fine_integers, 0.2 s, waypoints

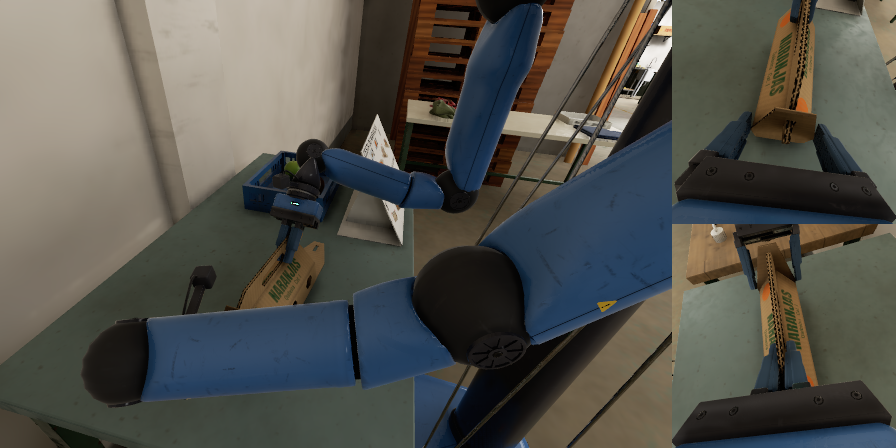R 449 -189 118, 36 58 -73, 85 -52 1, 10. L 538 -39 79, -36 -59 -72, -85 52 0, 87. Base. Camera 488 305 521, -24 -81 -54, -97 24 7
44859,-18860,11826,-22880,-12912,-9157,1003,53827,-3944,7860,11891,-21196,4817,8671,0,0,0

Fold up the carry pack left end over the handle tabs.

44985,-18522,10904,-22886,-12950,-9004,3,53615,-4381,7717,11829,-21068,4871,7660,-5,2,0
